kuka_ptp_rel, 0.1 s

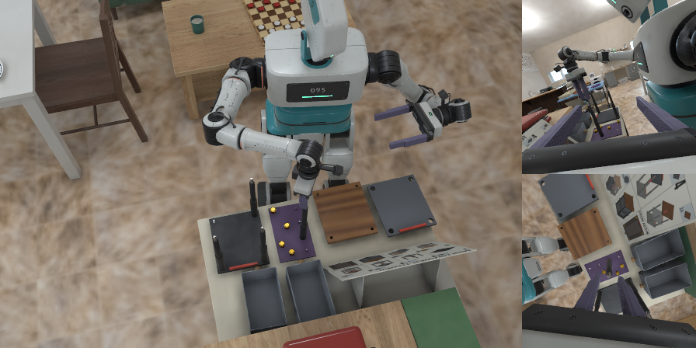R joints 107 18 -87 81 -75 100 -3, 479 -60 291, 0 0 -100, 93 -38 0, 40. L joints -15 32 48 132 -46 91 -56, 264 216 334, 20 -98 -7, -96 -18 -19, 128. Torso joints 336. Base. Camera 1310 -186 1819, -52 -1 -85, 4 100 -3

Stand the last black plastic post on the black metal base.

R: PTP_REL {A1 -0.47, A2 0.17, A3 -0.20, A4 0.52, A5 -0.34, A6 -0.47, A7 0.21}
